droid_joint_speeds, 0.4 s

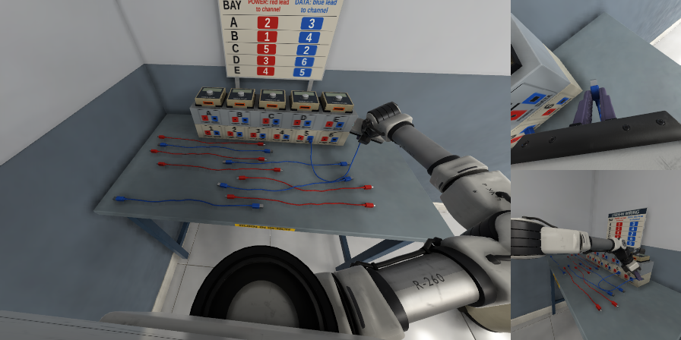R joints 79 100 -95 90 -108 54 49, 827 -378 100, 58 -29 -77, -47 -88 -2, 14. Torso joints 607. Base. Head 5 50. Camera 247 7 544, 64 6 -76, 9 -100 0

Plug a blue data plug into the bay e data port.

[0.12, -0.02, 0.15, 0.21, 0.34, -0.11, -0.71, 1.00, 0.000, 0.000, 0.000, 0.000, 0.00, 0.00]
